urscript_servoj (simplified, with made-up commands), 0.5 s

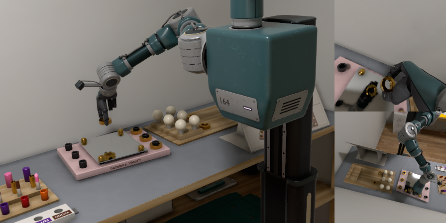R joints 82 126 -111 94 50 -58 96, 85 -732 122, 0 0 -100, -29 -96 0, 41, tips 16 17 125, 24 72 126, 7 73 125, -10 43 56, -22 42 51. Torso joints 751. Base. Camera 768 718 677, -53 -79 -32, -82 57 -7
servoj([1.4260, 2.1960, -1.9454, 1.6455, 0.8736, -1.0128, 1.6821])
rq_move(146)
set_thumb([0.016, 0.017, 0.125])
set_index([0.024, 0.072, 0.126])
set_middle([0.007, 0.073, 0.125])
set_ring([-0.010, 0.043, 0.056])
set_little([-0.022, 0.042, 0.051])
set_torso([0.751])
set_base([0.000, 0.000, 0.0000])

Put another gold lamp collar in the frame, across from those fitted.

servoj([1.4325, 2.1383, -1.9365, 1.6081, 0.8908, -1.0385, 1.6945])
rq_move(186)
set_thumb([0.016, 0.030, 0.123])
set_index([0.023, 0.066, 0.124])
set_middle([0.006, 0.068, 0.124])
set_ring([-0.011, 0.043, 0.056])
set_little([-0.021, 0.041, 0.051])
